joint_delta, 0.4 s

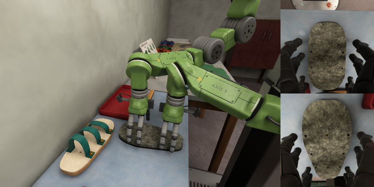R joints -44 -2 55 38 144 112 -83, 407 117 822, -2 0 -100, 0 -100 0, 126, tips 18 -72 147, 18 72 147, -18 73 147, -18 -72 146. L joints -21 -35 26 112 44 -126 -25, 289 118 817, 3 -1 -100, 1 100 -1, 108, tips 19 62 147, 18 -62 147, -18 -62 147, -18 62 147. Torso joints 759. Base. Camera 285 569 1224, 23 -85 -47, -96 -27 2

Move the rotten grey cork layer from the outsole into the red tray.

R500513464497520460520492t500505500i500495500m500495500r500505500 L499515464477458571459488t500494500i500506500m500508500r500494500 B500500500
